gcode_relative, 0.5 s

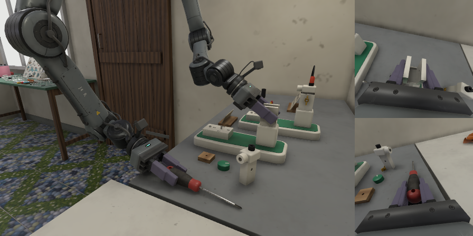R 298 -240 822, 94 -8 -32, -9 -100 0, 31. L 479 24 929, 82 -1 -57, -1 -100 0, 44. Base. Camera 530 -627 1127, -48 82 -32, 87 50 -2

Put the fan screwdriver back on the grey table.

T1 G91 G1 X0.3 Y0.3 Z0.2 A0.1 B-0.2 C0.0 S43.6
T2 G91 G1 X0.0 Y0.0 Z0.0 A0.0 B0.0 C0.0 S60.4
